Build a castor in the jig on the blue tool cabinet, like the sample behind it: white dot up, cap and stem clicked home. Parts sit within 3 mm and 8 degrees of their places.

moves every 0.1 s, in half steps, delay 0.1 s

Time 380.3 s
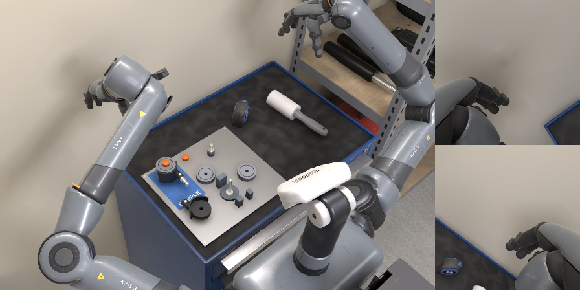C549 R560691502501600499434501575096t517487622i529606624m506607625r482607621e636704454 L448708448500600500567500425096t517513622i529394623m506393625r482393621e443703352

hold
B495500500
B484500500
B469500500
B456500501
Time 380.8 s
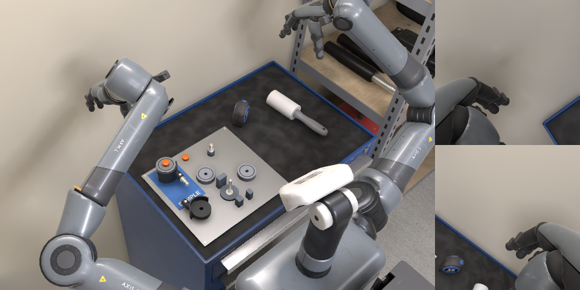C549 R565692496501600499434502575096t517487622i529606623m506607625r482607621e640704449 L453709443501600500567499425096t517513622i529394623m506393625r482393621e447703347

B448500501
B445500501
B449500500
B458500500
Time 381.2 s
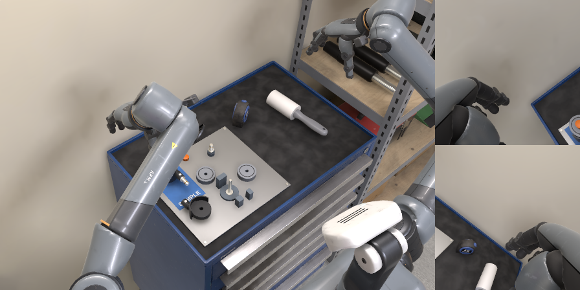C549 R582691476500600500434500575096t517487622i529606623m506607625r482607621e655704432 L470707423500600501567501425096t517513622i529394623m506393625r482393621e462703329

B472500500
B487500501
hold
hold
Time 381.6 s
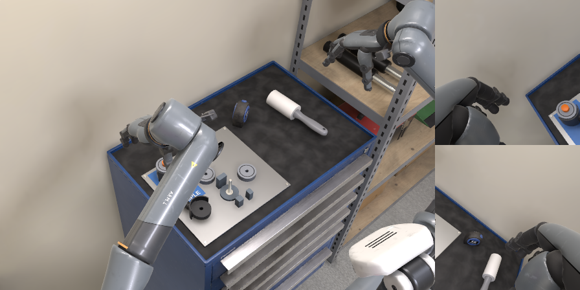C549 R584691473501600500433501575096t517487622i529606623m506607625r482607621e660704426 L473707419500600500567500426096t517513622i529394623m506393625r482393621e468703323

hold
hold
hold
hold
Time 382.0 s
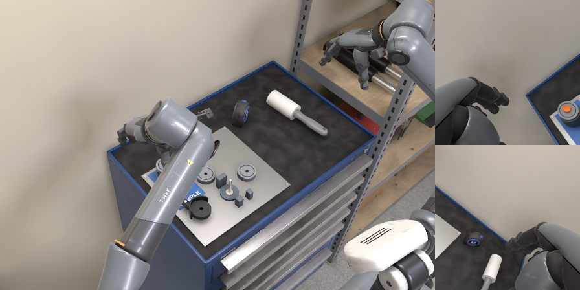C549 R584691473501600500433501575096t517487622i529606623m506607625r482607621e660704426 L473707419500600500567500426096t517513622i529394623m506393625r482393621e467703323

Rm500487500r500495501
Rm500461491r502473499
Ri500499500m500444469r505441478
Rm500455455r504442453
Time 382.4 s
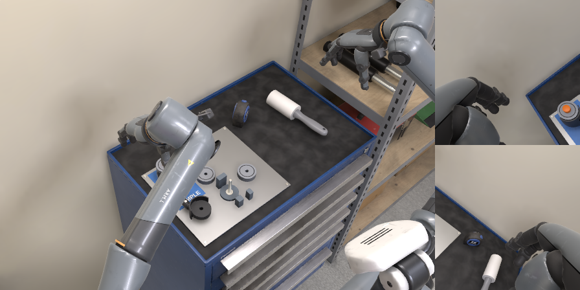C549 R584691473501600499433501575082t517487622i529605624m506566613r485573618e660704426 L473708420500600500567500426096t517513622i529394623m506393625r482393621e467703323

Rm500478462r502467449
hold
Rr500499491
Rr500500497
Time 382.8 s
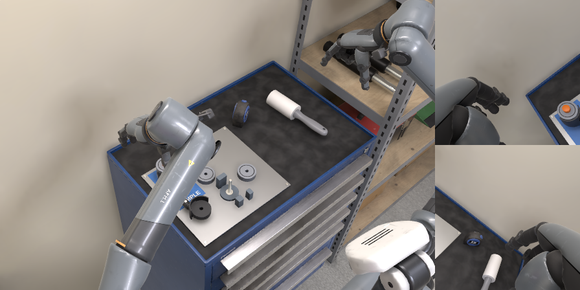C549 R584691473501600499433501575071t517487622i529605624m506544576r487540568e660704426 L473708420500600500567500426096t517513622i529394623m506393625r482393621e467703323

R497506498t500504501i499491501m500500499
R488516497500496500500t500510502i499490502
R477528495500492500500t500510501i499492501
R465544491500490500500t500507500i500494500
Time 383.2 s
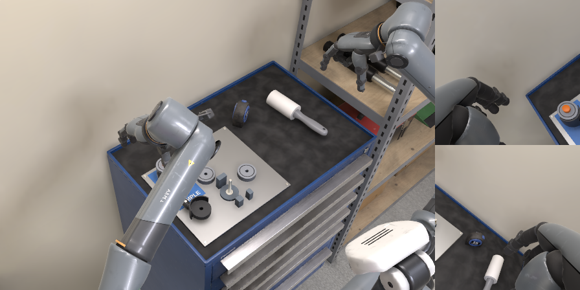C549 R582695473501600499431501573057t517496624i528595625m506544575r487540567e661704425 L473707420500600500567500426096t517513622i529394623m506393625r482393621e467703323

R456558487500488500500t500505500
R447570486500484500500i500498500
R439578483500482500500t500515501i499488501m500500498r500500498
R436582484501482503500t500502500i500499500m500499500r500500501
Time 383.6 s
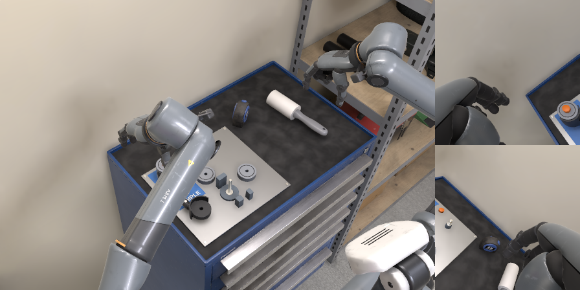C549 R570710469501600500423501564047t517503624i527589625m506544574r487540566e662704424 L473707420500600500567500426096t517513622i529394623m506393625r482393621e468703323

R435584486501480503500m500500501r500500501
R436586484500480500500m500500501r500500501
R435586483500482500500
R435586483499482502500
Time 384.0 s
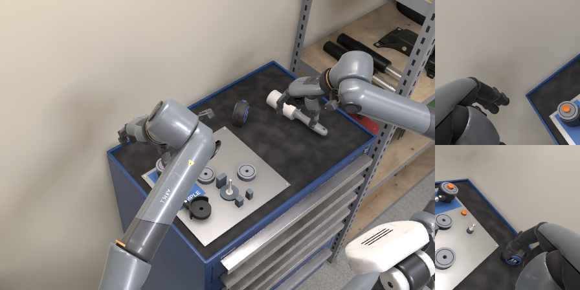C549 R556729466501600500415501552048t517502624i528590625m506544575r487540567e659711430 L473708420500600500567500426096t517513622i529394623m506393625r482393621e468703323

R436584484499480502500
R436584484502480501500
R439582483502482501500e464546529
R443576484502484501500e462542525
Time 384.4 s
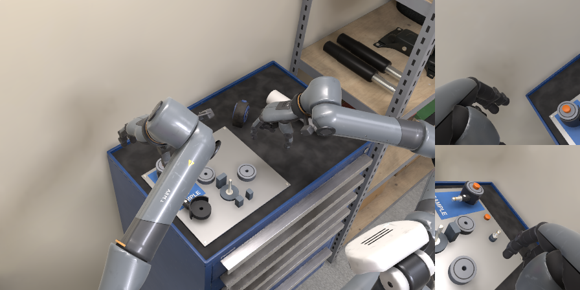C549 R542748462501600500408501539048t517502624i528590625m506544575r487540567e651722438 L473708420500600500567500426096t517513622i529394623m506393625r482393621e468703323

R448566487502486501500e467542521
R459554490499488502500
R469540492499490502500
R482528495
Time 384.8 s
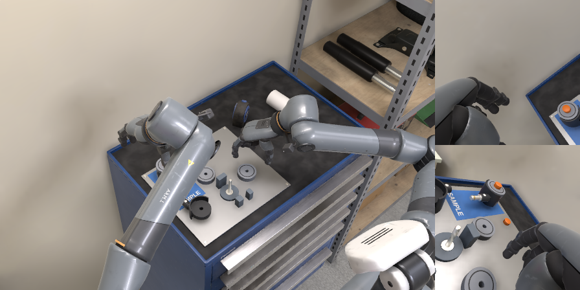C549 R532760459500600499405500530048t517502624i528590625m506544575r487540567e644730442 L473708420500600500567500426096t517513622i529394623m506393625r482393621e467703323

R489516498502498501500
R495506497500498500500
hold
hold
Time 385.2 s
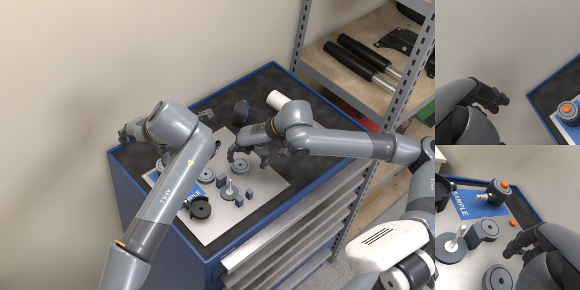C549 R531762459500600500404500529048t517502624i528590625m506544575r487540567e642731442 L473708420500600500567500426096t517513622i529394623m506393625r482393621e467703323

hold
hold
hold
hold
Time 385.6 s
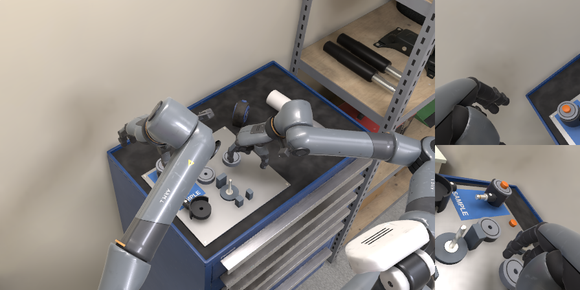C549 R531762459500600500404500529048t517502624i528590625m506544575r487540567e643731442 L473708420500600500567500426096t517513622i529394623m506393625r482393621e467703323

R496500507500494500500
R489500512500486500500
R483498518500478500500
R480498520500472500500
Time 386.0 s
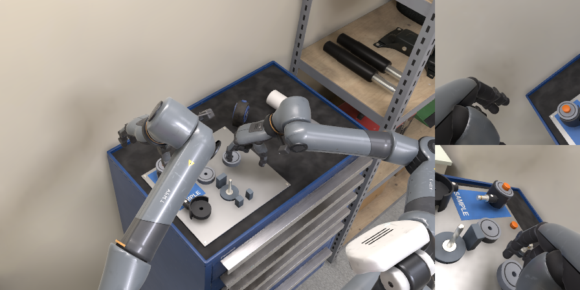C549 R529762461500600500402500519048t517502624i528590625m506544575r487540567e640733443 L473708420500600500567500426096t517513622i529394623m506393625r482393621e467703323

R476498525500468500500
R475498527502466501500
R477498523502470501500
R481498518500476500500
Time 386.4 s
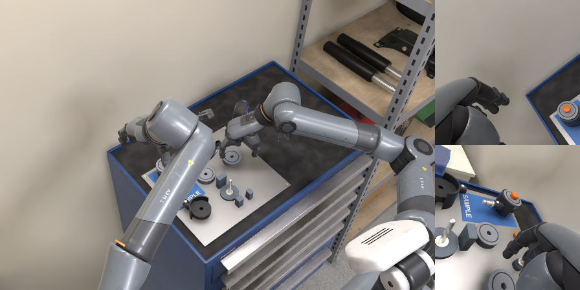C549 R524762467500600500400500495048t517502624i528590625m506544575r487540567e631735445 L473708420500600500567500426096t517513622i529394623m506393625r482393621e467703323

R487498513500484500500
R493500507500490500500
R498500503
hold
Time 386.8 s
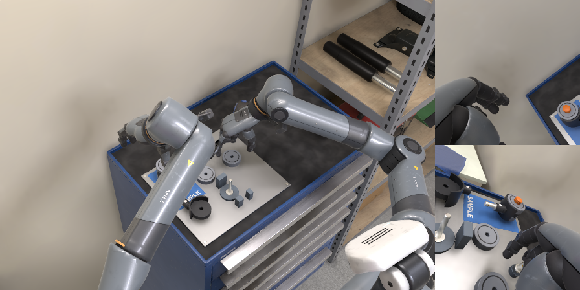C549 R521762469500600500401500486048t517502624i528590625m506544575r487540567e627736446 L473708420500600500567500426096t517513622i529394623m506393625r482393621e467703323

R502498501502500501500
hold
R500502500t500503500i500497500
R498508503t500505500i500495500
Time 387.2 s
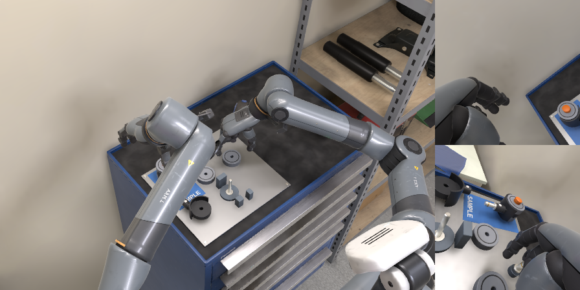C549 R522762469499600500401499486048t517503624i527590625m506544575r487540567e627736446 L473708420500600500567500426096t517513622i529394623m506393625r482393621e467703323

R496516507500498500500t501518500i499482500m500500497r500500498
R494526508t500502500i500497500m500500499r500500499
R494532506501498498500t499497500i500504500m500500501r500500501
R495532504t499492500r500500501
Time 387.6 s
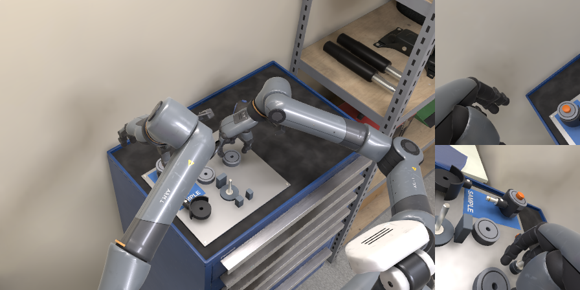C549 R520767470500600500401500484037t517509624i527583625m506544574r487540566e626738446 L473708420500600500567500426096t517513622i529394623m506393625r482393621e467703323

R499528502m500500501
R500520500
R500512500
hold
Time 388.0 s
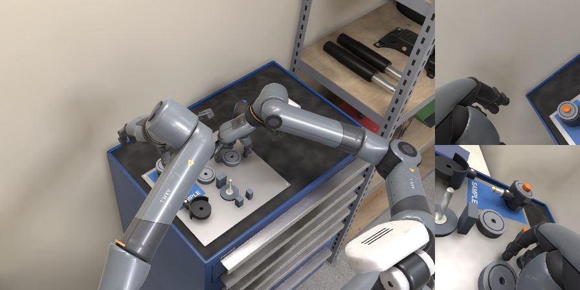C549 R520772471500600501401500484043t516505624i527587625m506544575r487540567e626740446 L473708420500600500567500426096t517513622i529394623m506393625r482393621e467703323

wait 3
Rt501501500i500498500
Rt500503500i499495500
Rt500503500
Rt500503500i500495500
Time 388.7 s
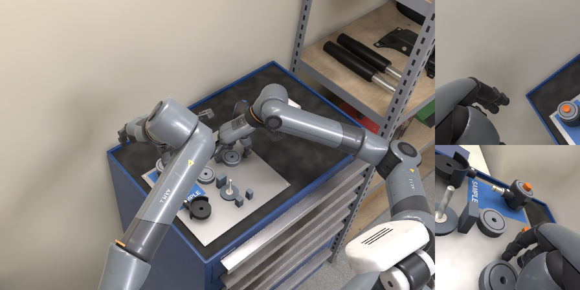C549 R520772471500600501401500484040t517507624i527583625m506544575r487540567e626740446 L473708420500600500567500426096t517513622i529394623m506393625r482393621e467703323

Rt500502500i499495500
Rt500502500i499495500
Rt500502500i499495500
Rt500503500i499495500
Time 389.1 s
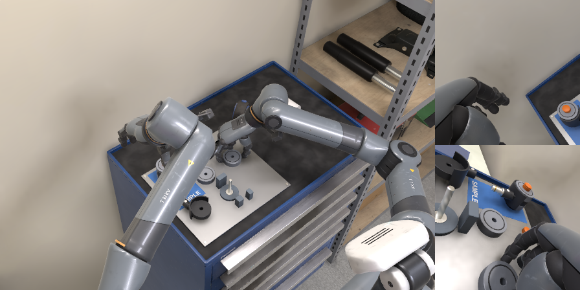C549 R520772471500600501401500484035t517509624i526577625m506544575r487540567e626740446 L473708420500600500567500426096t517513622i529394623m506393625r482393621e467703323

Rt500502500
Rt500510499i499490498m500500498r500500498
Rt501518498i499483496m500500497r500500497
Rt502520498i499482496m500500497r500500497
Rt503522497i499480495m500500497r500500497
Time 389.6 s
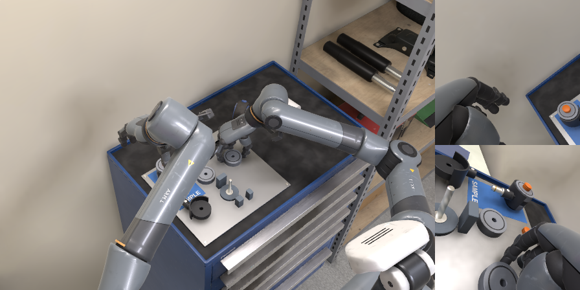C549 R520772471500600501401500484032t515511623i526575625m506544572r487540564e626740446 L473708420500600500567500426096t517513622i529394623m506393625r482393621e467703323

R501492498m500500497r500500497
R501484498m500500497r500500497
R499470494500498500500i498479495m500500497r500500497
R498460489
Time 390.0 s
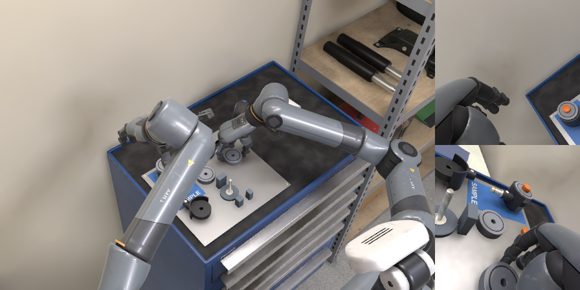C549 R520769470500600501401500484031t515511623i526575625m506544569r487540561e625739446 L473708420500600500567500426096t517513622i529394623m506393625r482393621e467703323

R496456473498496499500m500500497r500501497
R494456455498492499500e499482502
R491462441499488502500m500500497e502484501
R490470438500488500500r500501499e499486502
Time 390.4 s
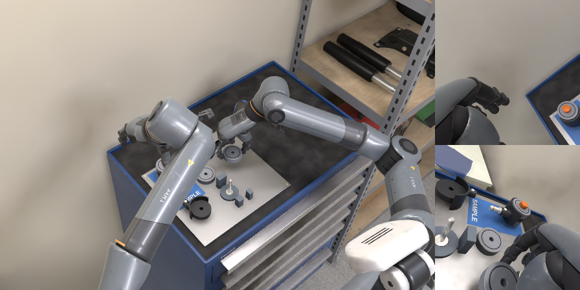C549 R519759461500600500402500478031t515512623i526575625m506544565r487541557e625735446 L473708420500600500567500426096t517513622i529394623m506393625r482393621e467703323

R492476444500490500500e496490502
R493482457500494500500e497498501
R495488471498496499500
R498494482497496501500
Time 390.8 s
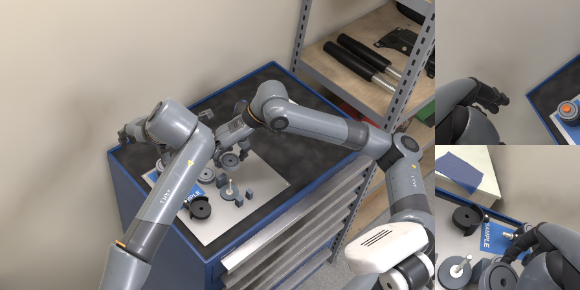C549 R517755452500600500404500473031t515512623i526575625m506544564r487542557e624734447 L473707420500600500567500426096t517513622i529394623m506393625r482393621e468703323

R499498490
hold
hold
R501500491
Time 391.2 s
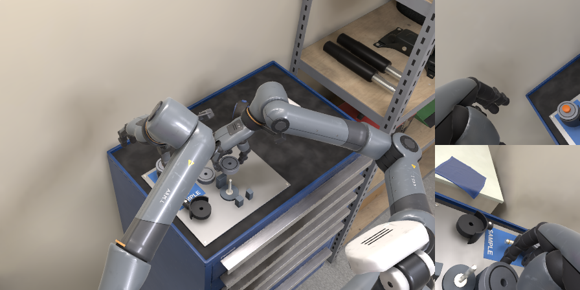C549 R517755450500600499404500472031t515512623i526575625m506544564r487542557e624734447 L473708420500600500567500426096t517513622i529394623m506393625r482393621e467703323

R502500482t505521498m500501499r500501499
R504500472
R503502466
R504502469
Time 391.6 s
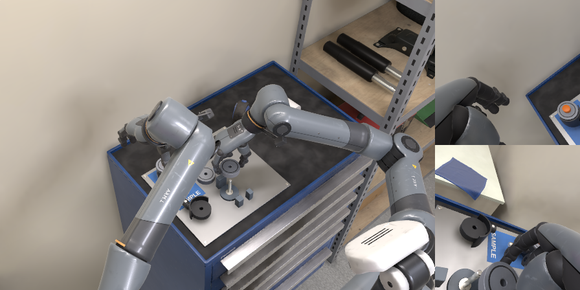C549 R518755445500600499404499472032t517511624i526575625m506545563r486543556e625734446 L473708420500600500567500426096t517513622i529394623m506393625r482393621e467703323

R504502476
R501502484
R501502491
R501504496
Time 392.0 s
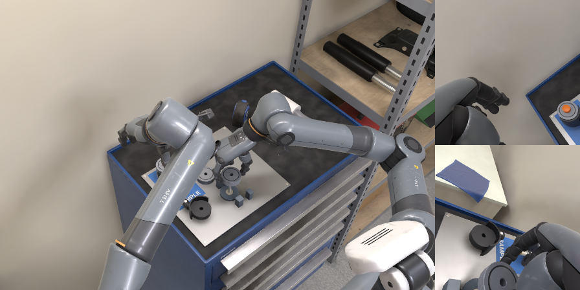C549 R518755441500600499404500472032t517511624i526575625m506545563r486543556e626734446 L473708420500600500567500426096t517513622i529394623m506393625r482393621e467703323

R501508498
R500510500
R500510500
hold
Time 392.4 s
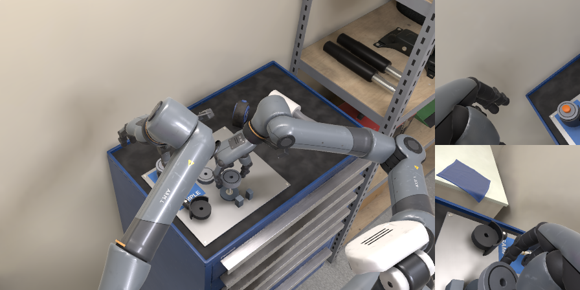C549 R518757441500600499404499472032t517511624i526575625m506545563r486543556e627735446 L473708420500600500567500426096t517513622i529394623m506393625r482393621e467703323

hold
Rt502522497
hold
R500502500
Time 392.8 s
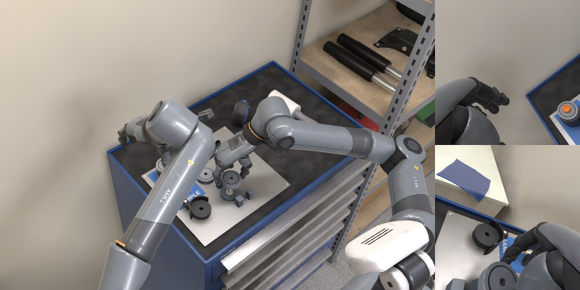C549 R518758441500600499404500472032t516511624i526575625m506545563r486543556e627735446 L473708420500600500567500426096t517513622i529394623m506393625r482393621e467703323

R500510500
R500520500
R500532500
R500540500
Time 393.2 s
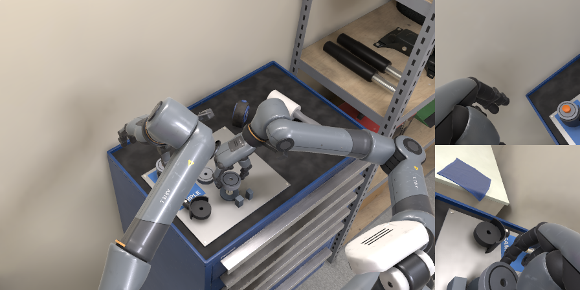C549 R518762441500600499404499472032t516511624i526575625m506545563r486543556e627737446 L473708420500600500567500426096t517513622i529394623m506393625r482393621e467703323

R500540500
R500534500
R500524500
R500512500
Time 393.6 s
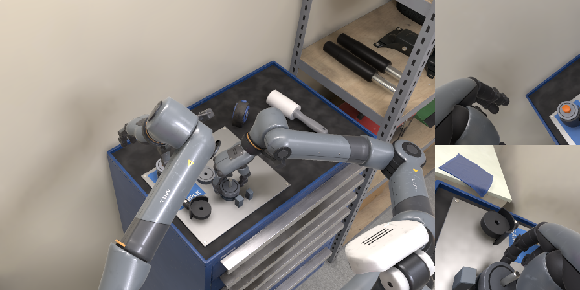C549 R518769441500600499404500472032t516511624i526575625m506545563r486543556e628740445 L473708420500600500567500426096t517513622i529394623m506393625r482393621e467703323

R501504498
hold
hold
hold
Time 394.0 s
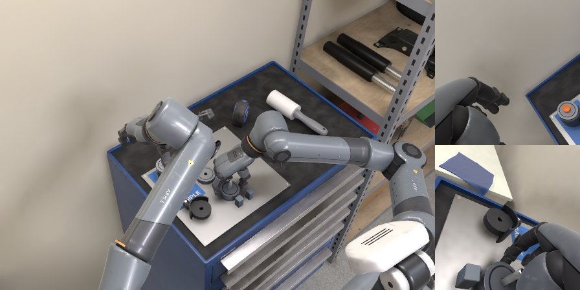C549 R518770441500600499404499472032t515511624i526575625m506545563r486543556e629740445 L473708420500600500567500426096t517513622i529394623m506393625r482393621e467703323

Rt505521497
Rt504518498i498482496
Rt501508500i499492499
Rt499500500i500501500
Rt499499500
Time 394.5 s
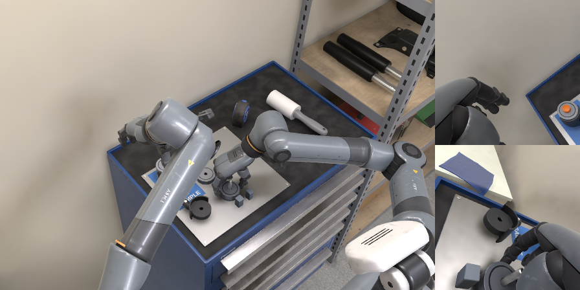C549 R518770441500600499404499472034t515510624i526576625m506545563r486543556e629740445 L473708420500600500567500426096t517513622i529394623m506393625r482393621e467703323

Rt500498500i500501500
Rt500498500i500502500
Rt500496500i500505500m500500501r500500501
R500500500t501492500i501512500m500500502r500499505
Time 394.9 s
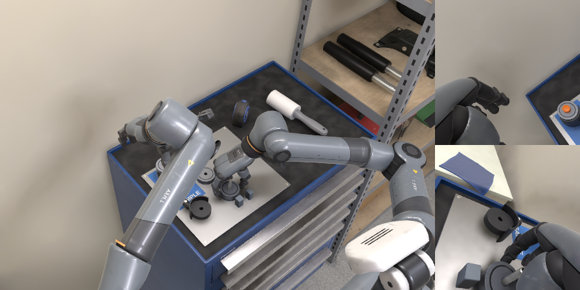C549 R518770441500600499404499472038t515508624i526579625m506545563r486543556e629740445 L473708420500600500567500426096t517513622i529394623m506393625r482393621e467703323

Ri501512500m500499508
Rt502497500m500500506r500499505
Rm500500506r500499505 L498500499
R500490500m500500505r500499505 L494498487
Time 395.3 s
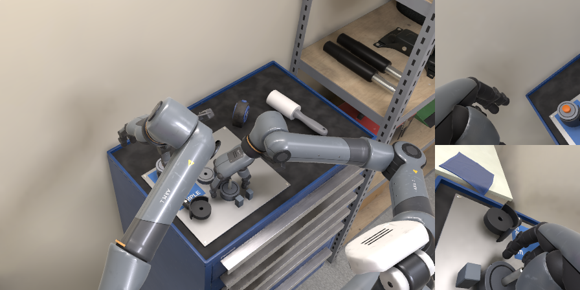C549 R518770441500600499404499472049t517502624i528591625m506544571r487541564e629740445 L473708419500600500567500426096t517513622i529394623m506393625r482393621e467703323

R500476500r500499504 L488496471
R499456497500504500500 L482494452
R496442495501512498500e497468505 L475492436
R492454490500528500500e498472503 L468490419
